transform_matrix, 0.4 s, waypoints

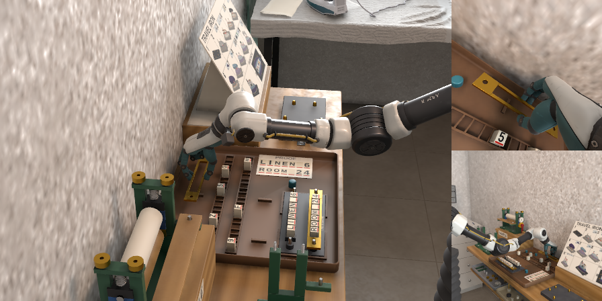R 582 -573 912, 2 -1 -100, 85 -53 3, 27, tips 15 26 124, 24 68 125, 6 68 125, -10 41 57, -22 41 53. Base. Camera 1065 734 1874, -33 -77 -54, -92 40 -1
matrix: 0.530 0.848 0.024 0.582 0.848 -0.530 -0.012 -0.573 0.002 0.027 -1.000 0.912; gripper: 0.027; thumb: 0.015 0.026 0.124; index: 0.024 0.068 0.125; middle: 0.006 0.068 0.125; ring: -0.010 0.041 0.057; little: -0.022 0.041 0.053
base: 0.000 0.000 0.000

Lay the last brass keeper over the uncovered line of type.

matrix: 0.522 0.853 0.020 0.557 0.853 -0.521 -0.014 -0.537 -0.002 0.025 -1.000 0.936; gripper: 0.012; thumb: 0.017 0.045 0.119; index: 0.023 0.059 0.123; middle: 0.006 0.059 0.121; ring: -0.011 0.044 0.055; little: -0.021 0.041 0.052
